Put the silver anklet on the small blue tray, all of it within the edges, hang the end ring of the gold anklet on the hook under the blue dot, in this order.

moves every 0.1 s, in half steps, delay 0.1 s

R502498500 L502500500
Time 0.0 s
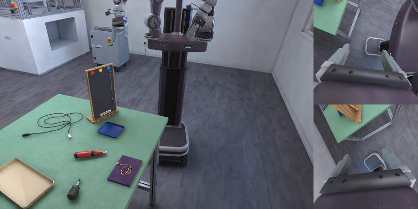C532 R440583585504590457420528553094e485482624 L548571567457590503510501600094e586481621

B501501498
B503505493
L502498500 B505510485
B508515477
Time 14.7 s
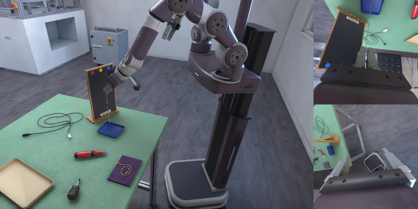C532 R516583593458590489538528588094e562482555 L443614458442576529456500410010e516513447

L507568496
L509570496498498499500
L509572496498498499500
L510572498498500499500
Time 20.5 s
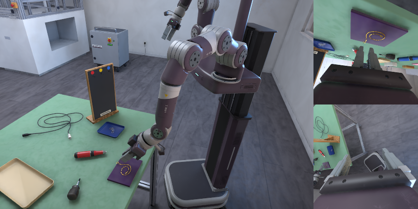C532 R516583593458590489538528588094e562482555 L469659399437577511482499402017e522549406

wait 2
L493506504
L483514506
L475520508502500500500
L471524509
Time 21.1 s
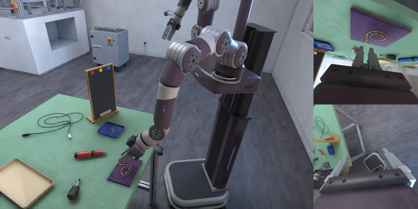C532 R516583593458590489538528588094e562482555 L466662399437577511482500402017e519553407

L479522507
L489520505
L496516501
L500514500
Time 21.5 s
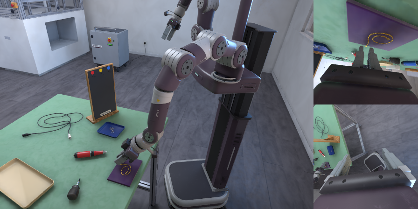C532 R516583593458590489538528588094e562482555 L461667401437577512482501402017e517558408

hold
hold
hold
hold
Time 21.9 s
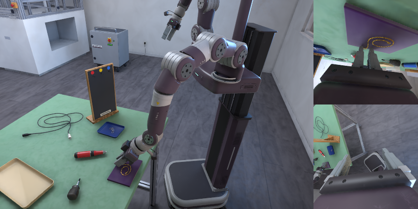C532 R516583593458590489538528588094e562482555 L461669401437577512482500402017e517560408

L500500500500500500489
hold
hold
hold
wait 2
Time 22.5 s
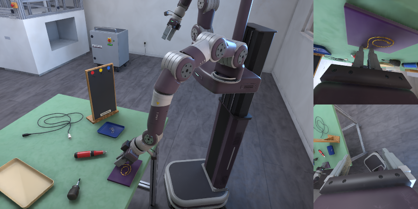C532 R516583593458590489538528588094e562482555 L461669401437577512482500402002e517560408

hold
hold
L500490502
L500480502500498500500
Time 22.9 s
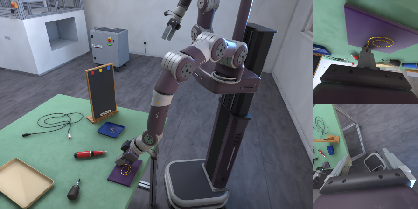C532 R516583593458590489538528588094e562482555 L461669401437577512482500402002e517560408

L502468500500496500500
L502458501500496500500
L502448501500496502500
L500438502500494502500
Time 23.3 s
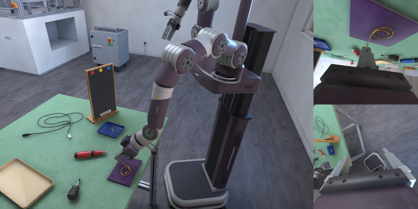C532 R516583593458590489538528588094e562482555 L461660401436576509486500401002e518551409

L500426502500494502500
L500416502500492502500
L500408502500492502500
L499400504500490502500
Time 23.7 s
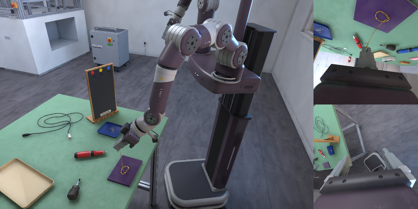C532 R516583593458590489538528588094e562482555 L461642401435576505492500400002e521534413

L498398509501490504500
L497398513501490504500
L493406520501490504500
L490416525499490504500
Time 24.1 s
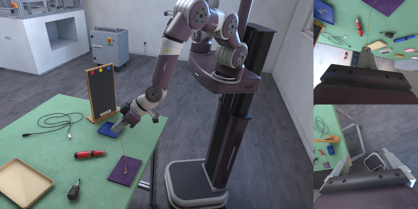C532 R516583593458590489538528588094e562482555 L461623403433574500499500400002e525520418

L490430527499492504500
L490440527501494504500
L491450523501494504500
L492458518
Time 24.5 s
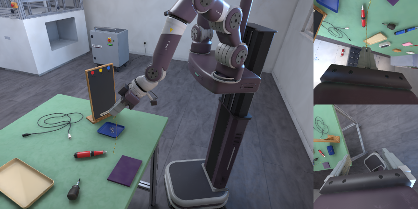C532 R516583593458590489538528588094e562482555 L458608408431572495506499400002e530509427

L496470515500496502500
L497478511
L499488506
hold
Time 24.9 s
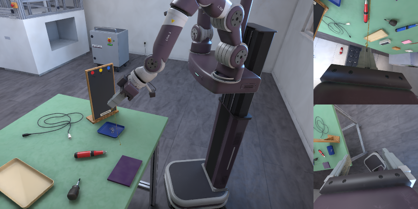C532 R516583593458590489538528588094e562482555 L457602411430571494508499400002e532504432

L502498500
hold
hold
hold
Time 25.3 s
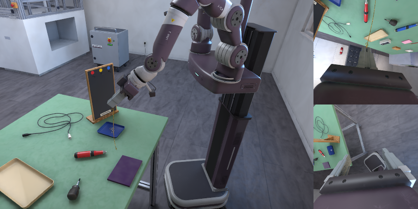C532 R516583593458590489538528588094e562482555 L457602411430571494508499400002e532504432

hold
hold
hold
hold
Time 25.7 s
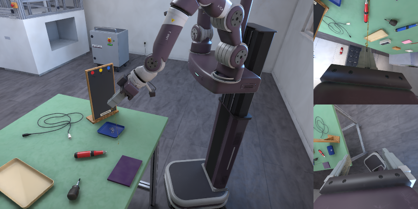C532 R516583593458590489538528588094e562482555 L457602411430571494508500400002e532504432

hold
hold
hold
hold
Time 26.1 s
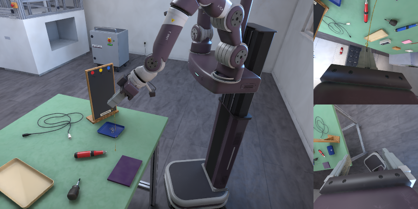C532 R516583593458590489538528588094e562482555 L457602411430571494508500400002e532504432

hold
hold
hold
hold
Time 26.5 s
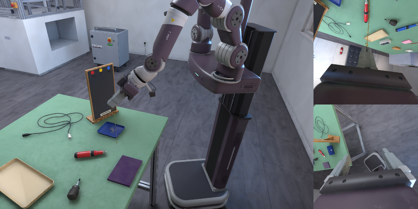C532 R516583593458590489538528588094e562482555 L457602411430571494508500400002e532504432

hold
hold
hold
hold
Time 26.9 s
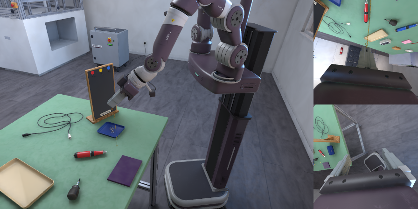C532 R516583593458590489538528588094e562482555 L457602411430571494508500400002e532504432

hold
hold
hold
hold
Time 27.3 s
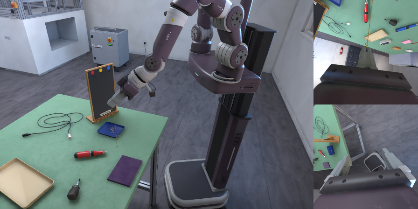C532 R516583593458590489538528588094e562482555 L457602411430571494508500400002e532504432

hold
hold
hold
hold
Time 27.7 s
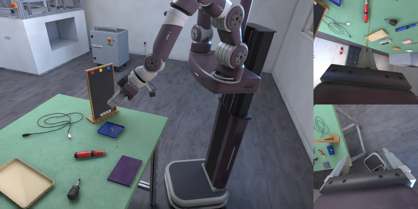C532 R516583593458590489538528588094e562482555 L457602411430571494508500400002e532504432

hold
hold
hold
hold
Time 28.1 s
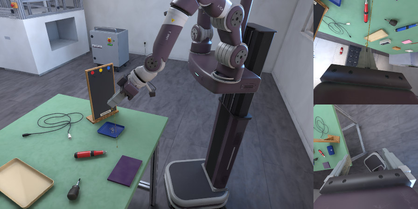C532 R516583593458590489538528588094e562482555 L457602411430571494508500400002e532504432

hold
hold
hold
hold
